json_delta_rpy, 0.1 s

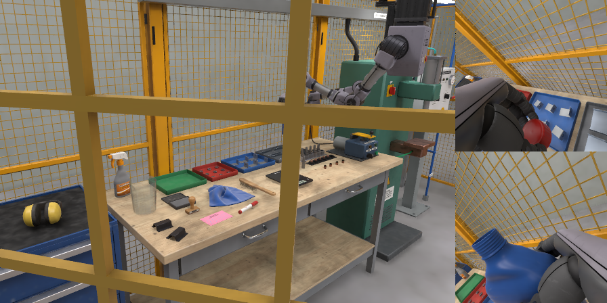R 659 44 265, -1 93 -36, 100 1 0, 51, tips 15 13 124, 23 79 125, 5 79 125, -14 79 122, -35 78 109. L 593 266 334, 0 0 -100, -81 -59 0, 30, tips 15 -23 124, 22 -69 125, 5 -68 125, -12 -43 56, -28 -40 51. Base. Camera -307 2221 731, 54 -79 -30, -83 -56 1

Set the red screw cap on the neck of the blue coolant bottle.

{"right": {"position": {"x": 5.0, "y": 14.2, "z": 10.6}, "grip": 0.38}, "left": {"position": {"x": 14.5, "y": -11.2, "z": 21.3}, "rotation": {"roll": 0.0, "pitch": 0.0, "yaw": 2.2}, "grip": 0.16}}
